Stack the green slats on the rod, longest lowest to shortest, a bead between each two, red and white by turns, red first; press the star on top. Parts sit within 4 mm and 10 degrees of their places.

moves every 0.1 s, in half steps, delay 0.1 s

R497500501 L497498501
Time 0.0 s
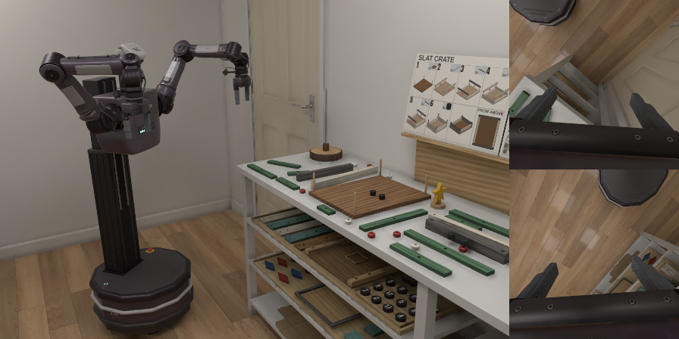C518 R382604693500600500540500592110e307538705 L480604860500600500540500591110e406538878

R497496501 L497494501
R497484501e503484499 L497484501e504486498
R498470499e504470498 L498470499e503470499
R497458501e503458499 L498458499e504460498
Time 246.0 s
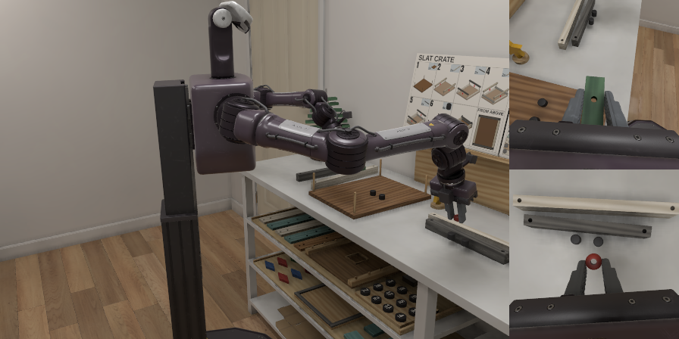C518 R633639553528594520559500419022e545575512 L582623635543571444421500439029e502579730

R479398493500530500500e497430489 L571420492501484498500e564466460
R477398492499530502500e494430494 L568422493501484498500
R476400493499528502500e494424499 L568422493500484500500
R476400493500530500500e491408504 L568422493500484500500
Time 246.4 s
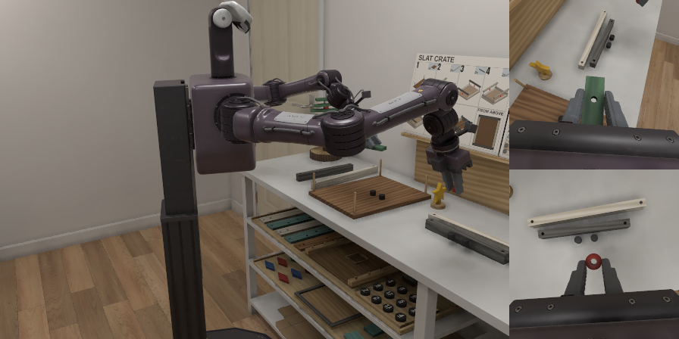C518 R629616551532594513539500408022e542562508 L598605633550571450429500430029e515572722

R476398493500530500500e485402510 L569420491501482498500
R477396492500530500500e482398520 L568420490501482498500
R477396492500530500500e476400526 L567420492500484500500
R477404492500528500500e477410533 L563426494500486500500
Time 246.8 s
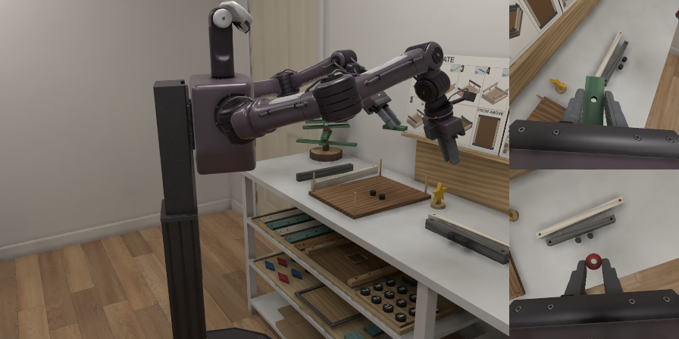C518 R624594549534594506517500401022e538541508 L614588631556571457438500421029e526563711

R481416494499524502500e479424537 L556434495501486498500
R486438497499516502500e486444533 L540452498501488498500
R489460499498510499500e493466524 L523470499
R493482501498506499500e498486515 L509486500
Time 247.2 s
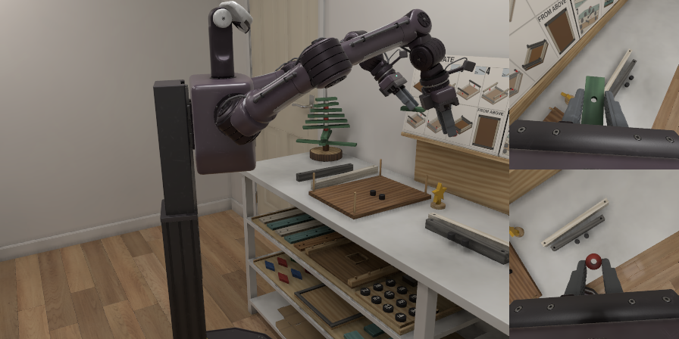C518 R621577547534594500500500400022e532525514 L626575629559571462446500416029e532552700

R496494502 L500494500498498499500
hold
hold
L496500502
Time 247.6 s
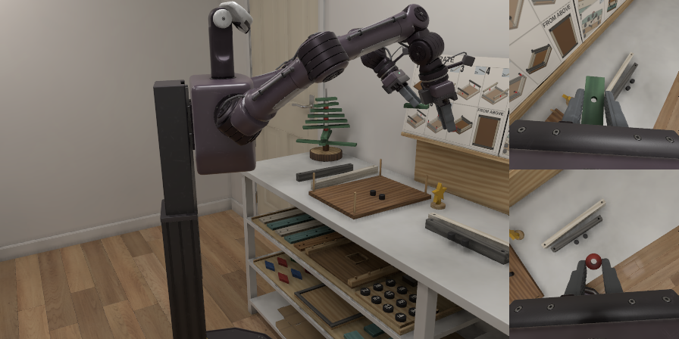C518 R620575547534594499497500400022e531523515 L628573629560571463448500415029e533551698

hold
L495500504
hold
hold
L496498502
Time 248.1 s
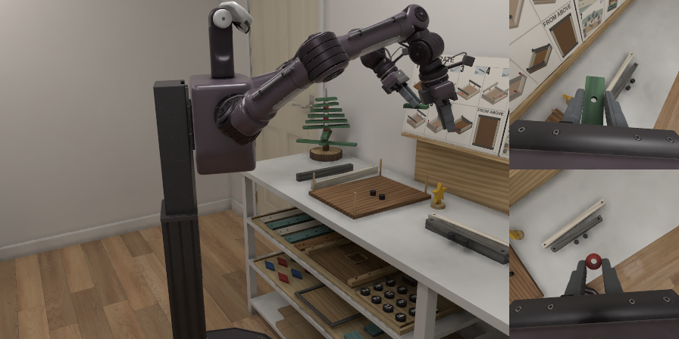C518 R620575547534594499497500400022e531523515 L628573630560571463448500415029e533551699

hold
L496498502
B500502503
B501507512
B502515526
B503524540
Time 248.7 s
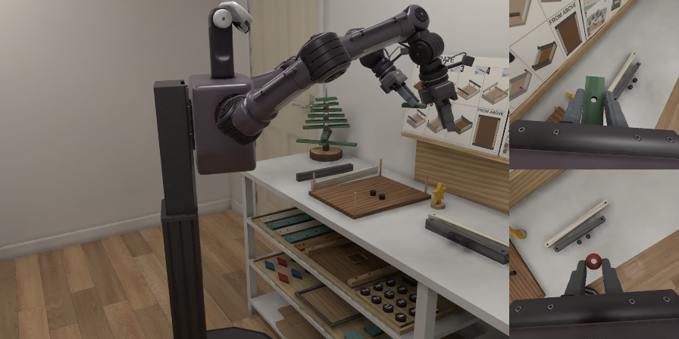C518 R622575552534594500499501400022e533523517 L627573635561571465450500413029e531551701

B504531553
B504536562
B504540568
B504542571
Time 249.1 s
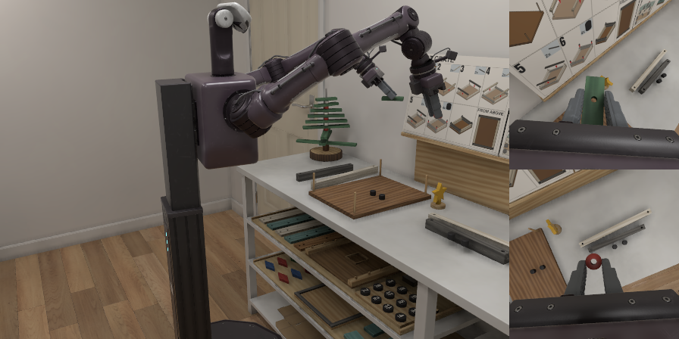C518 R628575596534594505516500401022e545522543 L619574679566571475465499406029e515552725

B504542571
B504539568
B504535561
B503530552
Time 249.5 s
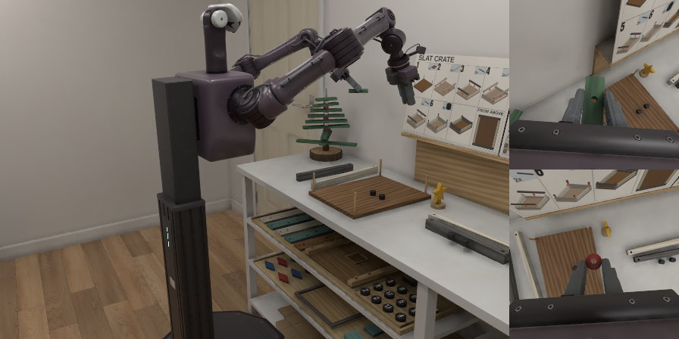C518 R624574650532594512537499407022e555523581 L598573729570571490486500401029e487551752

B503524540
B502516527
B501507513
B502503508
